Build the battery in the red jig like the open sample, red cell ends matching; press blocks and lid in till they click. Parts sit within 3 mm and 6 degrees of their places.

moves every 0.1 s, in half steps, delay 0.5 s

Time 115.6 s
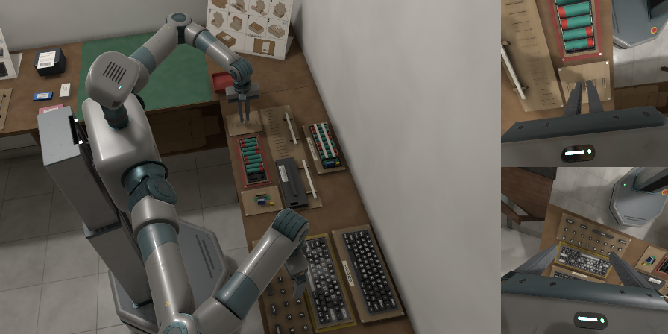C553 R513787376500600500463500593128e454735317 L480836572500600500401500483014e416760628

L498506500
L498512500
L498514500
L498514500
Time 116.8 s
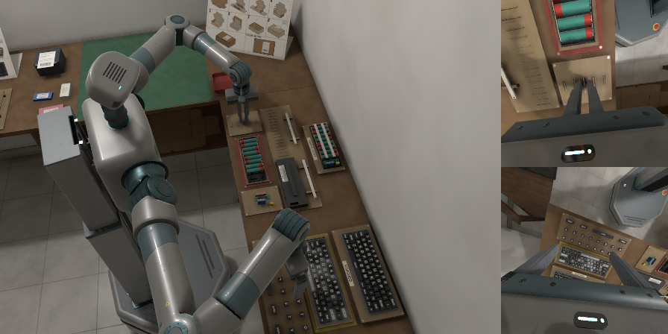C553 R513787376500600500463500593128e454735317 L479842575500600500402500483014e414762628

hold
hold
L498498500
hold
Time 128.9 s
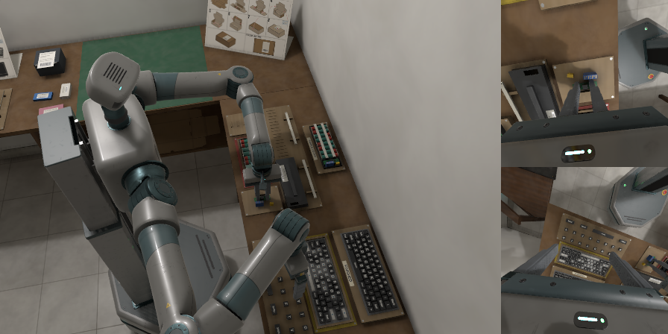C553 R513787376500600500463500593128e455736317 L498844476500600500401500483023e477771558

hold
hold
L496472508
L494448520
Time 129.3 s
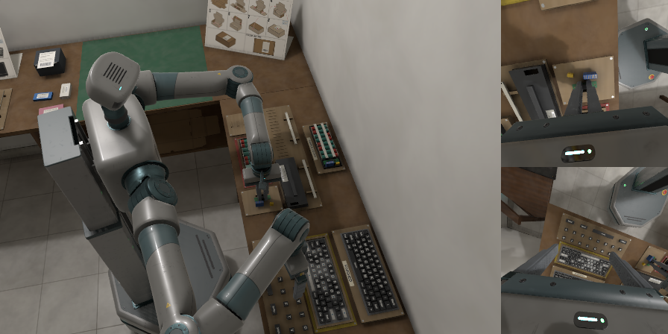C553 R513787376500600500463500593128e455736317 L498844476500600500401500483011e477771559

L487446554
L477464592
L473482618
L471496624
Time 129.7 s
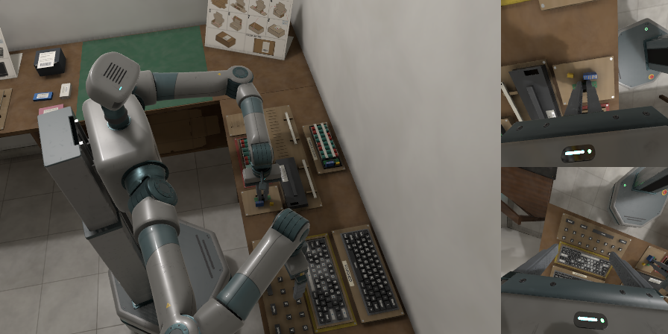C553 R513787376500600500463500593128e454736317 L498844476500600500401500483011e477771558

L477514602
L483528568
L488526536
L494516516
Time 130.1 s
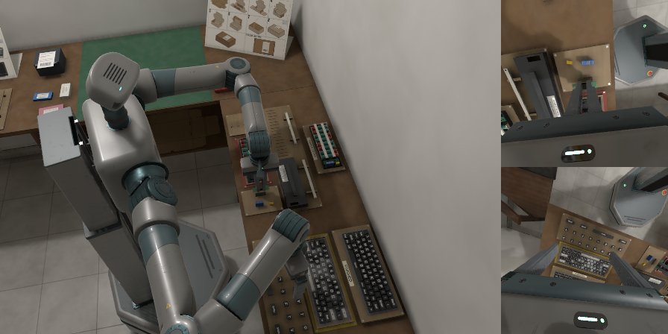C553 R513787376500600500463500593128e455736317 L496837485501600500401501483011e475767565

hold
L498500504500498500500
hold
hold
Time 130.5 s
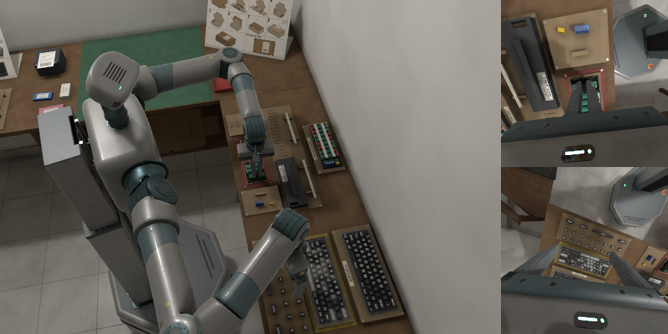C553 R513787377500600500463500593128e454736317 L492839500500600499401500483011e468768581

L498502502
L498506502
L496508502
L496508500
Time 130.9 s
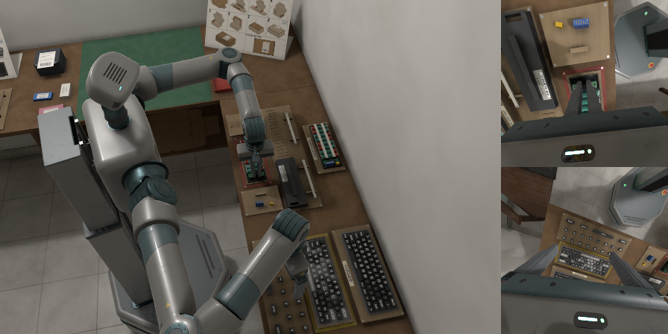C553 R513787376500600500463500593128e454736317 L492841501500600500401500483011e467769583

L498506500
L498504500
hold
hold
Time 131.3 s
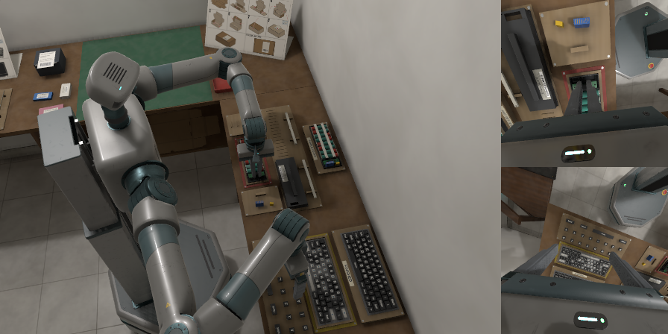C553 R513787376500600500463500593128e454736317 L492841502500600500402500483011e467769583

L498500502
hold
hold
hold
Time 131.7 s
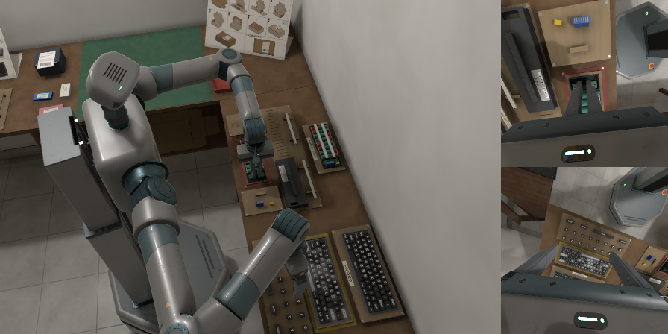C553 R513787376500600500463500593128e454736317 L492842502500600500402500483011e467770583

L498498500500500500510
L498498500500500500509
hold
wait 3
L498472498
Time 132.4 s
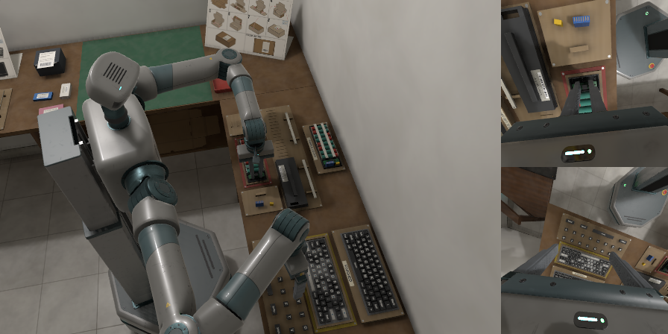C553 R513787376500600500463500593128e454736317 L492843502500600500402500483021e466770583

L502450490500504500503e512462492
L516446460500512500500
L529460426500520500500
L539478398500526500500
L545490383500530500500
L547496379500530498500
L545500383500530498503
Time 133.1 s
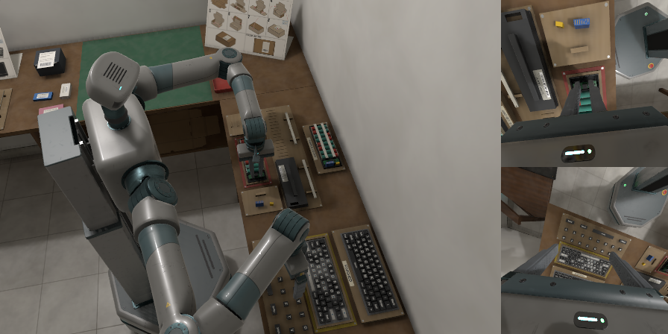C553 R513787376500600500463500593128e454736317 L492840501500600500401500483023e467768582

L537508406500524498500
L525518432498518498500
L514520460
L506518482498506498500
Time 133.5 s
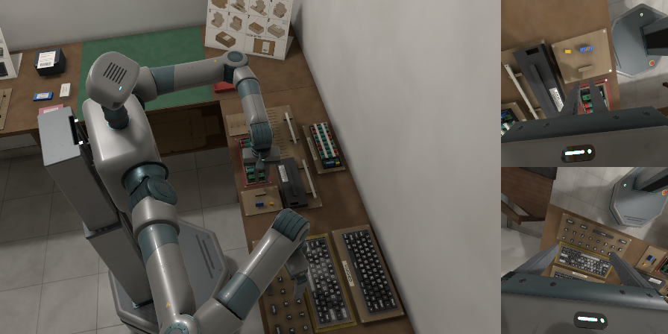C553 R513787376500600500463500593128e454736317 L498835487499600500400499496023e474764569

hold
hold
hold
hold
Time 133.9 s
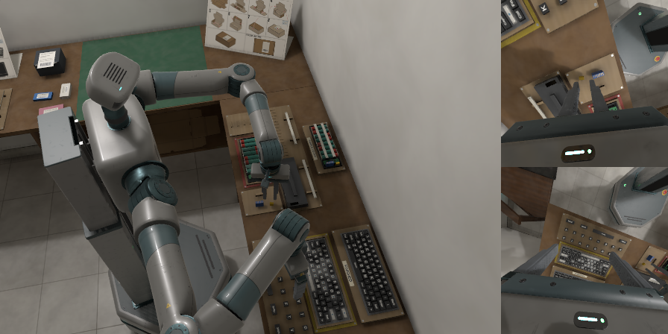C553 R513787376500600500463500593128e455736317 L505836471499600501401499510026e480764552

L496506502500506500500
L496514502500512500500
L496518502500512500500
L498518502
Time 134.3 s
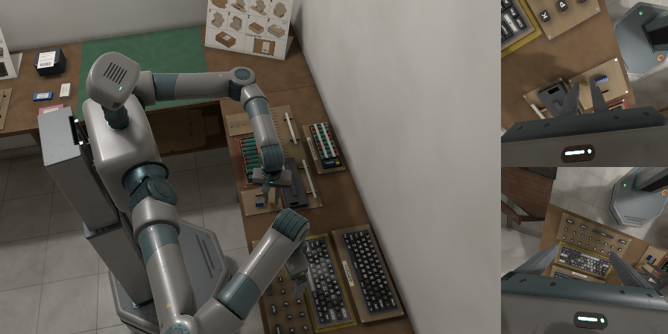C553 R513787376500600500463500593128e455736317 L506839468500600500401500513026e480766550

L498512502
hold
hold
hold
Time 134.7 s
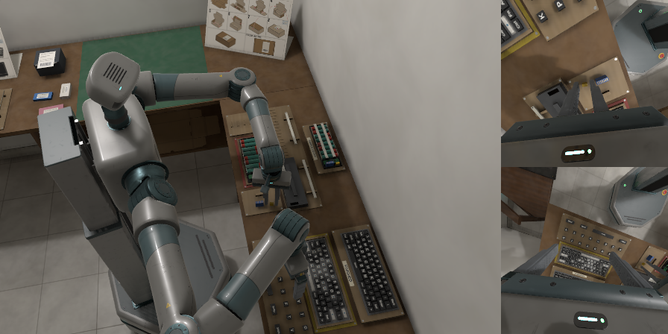C553 R513787376500600500463500593128e455736317 L506840468500600500401500516026e480766550

L498500502500500500474
hold
hold
hold
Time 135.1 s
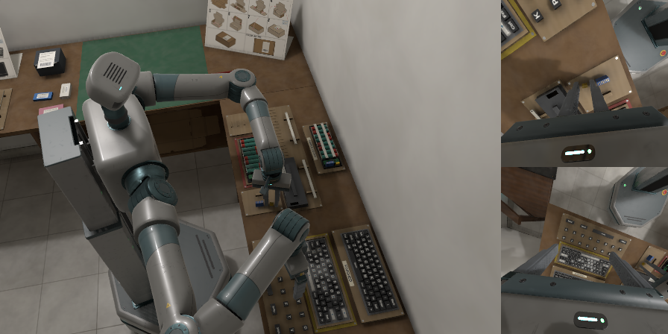C553 R513787376500600500463500593128e455736317 L506842469500600500402500519026e480768550

hold
hold
L496472504
L494448512500496500500
L487442546500484500500
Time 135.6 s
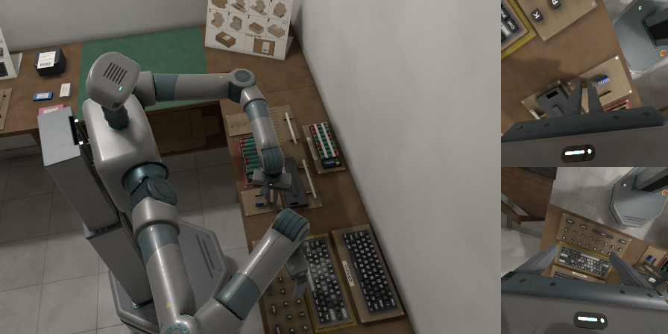C553 R513787376500600500463500593128e455736317 L506842469500600500402500519013e480768550

L477456582500472500500
L467476612500462500500
L463490624500458500500
L465502622500458500500
L469512606500464502500
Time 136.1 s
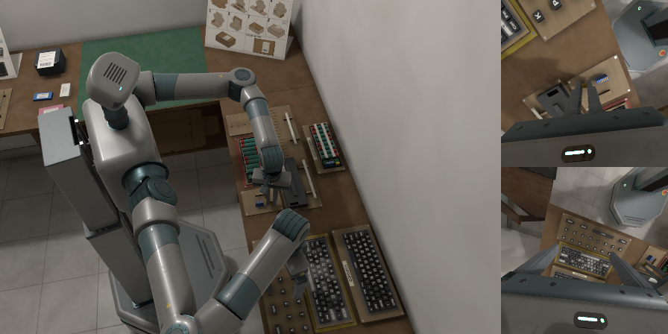C553 R513787376500600500463500593128e455736317 L506839469500600500402500518013e480766550

L477528574500474502500
L486538542
L494534518
hold
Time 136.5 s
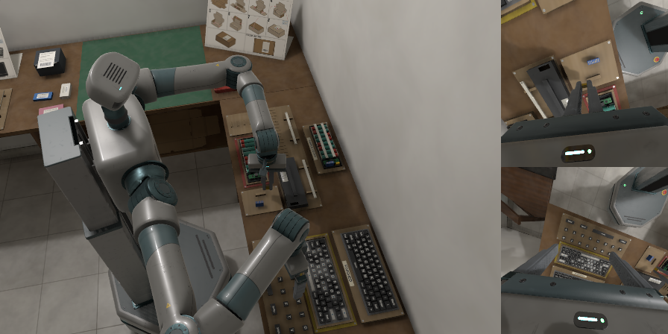C553 R513787376500600500463500593128e455736317 L502834484501600500400501500013e476763566

hold
hold
hold
L496502500
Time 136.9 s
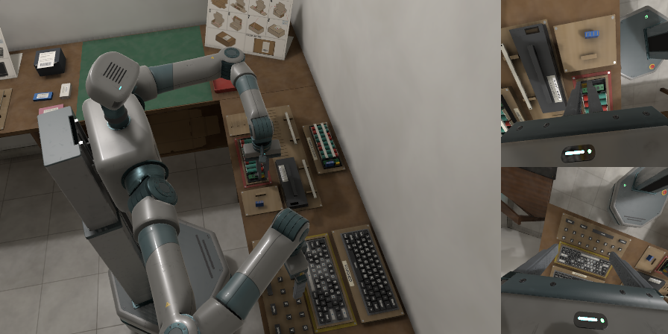C553 R513787376500600500463500593128e454736317 L498838498500600499401500484013e470766578

L496506500
L498510500
L498510502
L498508502
hold
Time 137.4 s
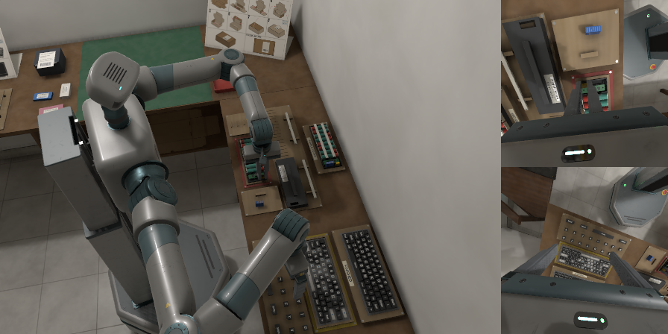C553 R513787376500600500463500593128e454736317 L498840499500600500401500483013e469767579

hold
L498508502
L498514502
L498516502
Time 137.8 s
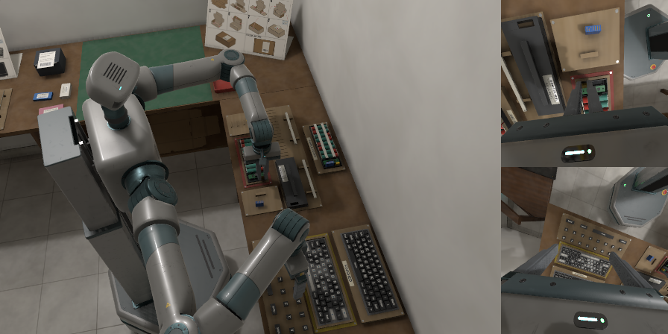C553 R513787376500600500463500593128e454736317 L498842499500600500401500483013e469768579

L498514502
L498506502
L498498502
L498496502
hold
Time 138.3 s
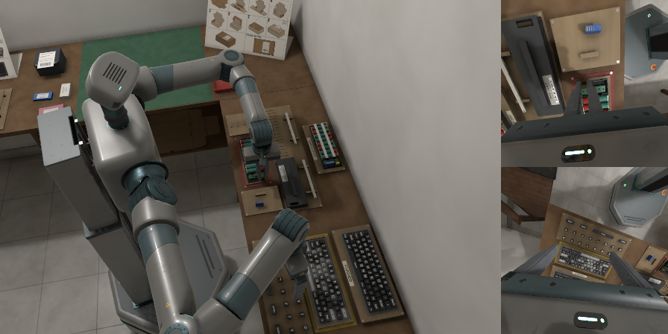C553 R513787376500600500463500593128e454736317 L498843499500600499401500483013e469769579

hold
hold
hold
L496496500500500500510
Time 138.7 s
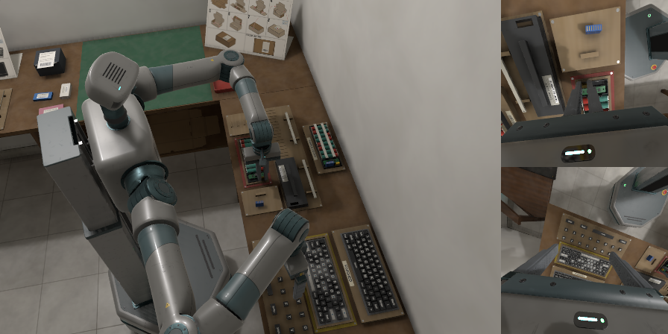C553 R513787376500600500463500593128e455736317 L498843499500600499401500483013e469769579

L496496500500500500508
hold
hold
hold
hold
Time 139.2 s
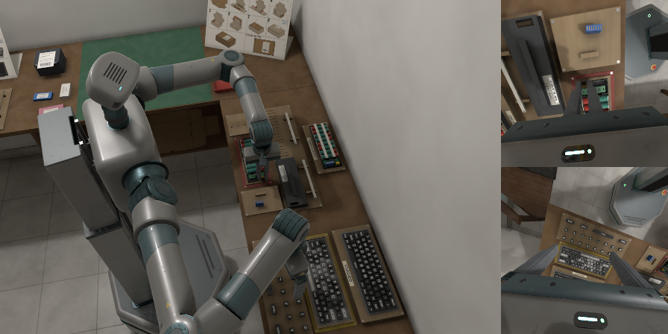C553 R513787376500600500463500593128e454736317 L498843499500600499401500483013e469769579

L498476502
L498454496500500498505
L496442472500502498500
L491448442500504500507
L487464412502506500500
L485480394502508500507
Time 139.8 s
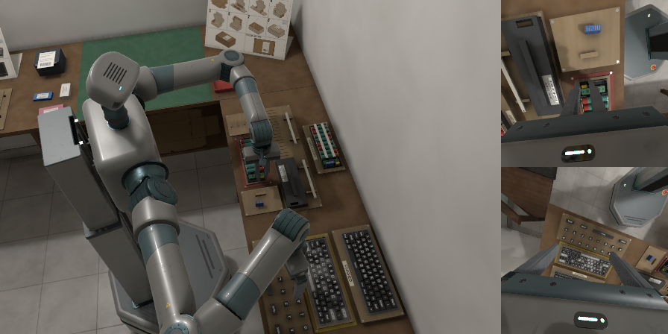C553 R513787376500600500463500593128e454736317 L498842499500600500401500483021e469769579

L483492386500508500500
L485500390500508500500
L485510412500508500500
L489518436
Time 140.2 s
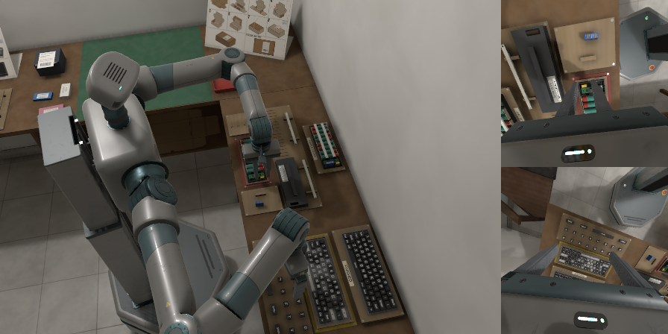C553 R513787377500600500463500593128e454736317 L498835495500600499401500484033e471764576

L492520464
L496516482498500500503
hold
hold
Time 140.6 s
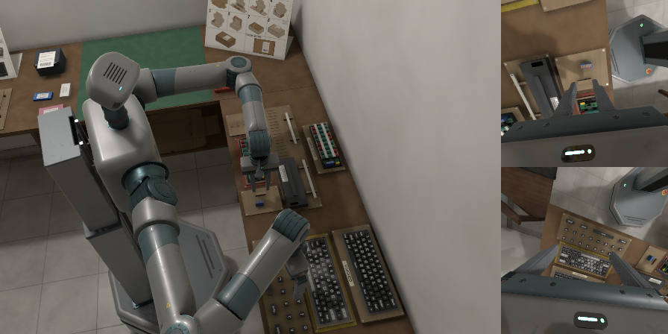C553 R513787376500600500463500593128e454736317 L496833478500600500401500488040e477764561

hold
hold
hold
hold
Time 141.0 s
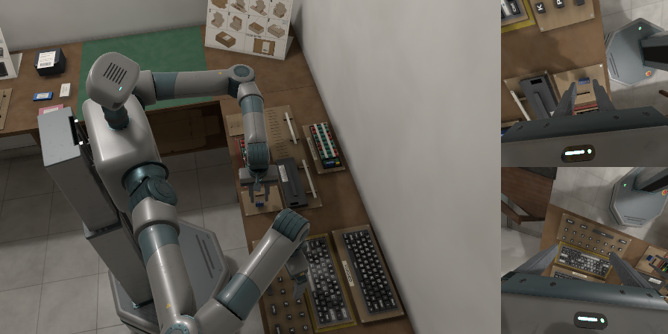C553 R513787376500600500463500593128e455736317 L494836469500600501400500490043e479766553

L498508502
L498516502
L498522502
L498520500
L498514500
L498508500
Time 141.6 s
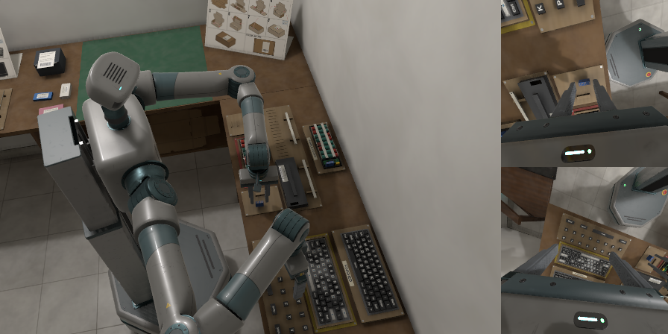C553 R513787376500600500463500593128e455736317 L494837469500600500401500490043e479766553

hold
L498500502
L498498502500498498460
L498498502500498498460
